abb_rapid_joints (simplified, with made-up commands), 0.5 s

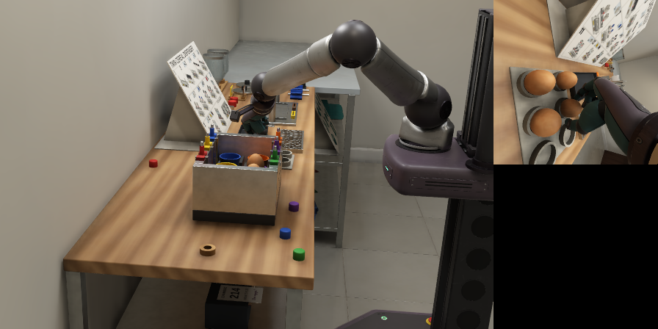R joints -45 60 -69 107 23 31 21, 491 -160 46, -33 -27 -90, 64 -77 0, 30, tips 15 16 125, 15 78 126, 6 43 74, -10 41 66, -22 39 59. Torso joints 583. Base. Camera 375 1628 593, 8 -94 -33, -99 -10 3
MoveAbsJ [-45.1,59.8,-69.2,106.9,22.7,31.1,21.5], v10, fine, tool0;
g_MoveTo 29.7;
Set_thumb [14.7,15.8,124.6];
Set_index [15.0,77.7,125.5];
Set_middle [6.3,43.3,74.0];
Set_ring [-9.6,40.7,66.0];
Set_little [-21.6,38.9,59.3];
Set_torso [583.2];
Set_base [0.0,0.0,0.0];

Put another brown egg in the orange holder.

MoveAbsJ [-45.1,59.9,-68.8,107.4,23.0,30.2,21.6], v10, fine, tool0;
g_MoveTo 21.4;
Set_thumb [14.7,21.8,124.6];
Set_index [15.0,72.7,125.5];
Set_middle [6.3,43.3,73.3];
Set_ring [-9.6,40.7,65.3];
Set_little [-21.4,38.8,59.2];
Set_base [0.0,0.1,0.0];
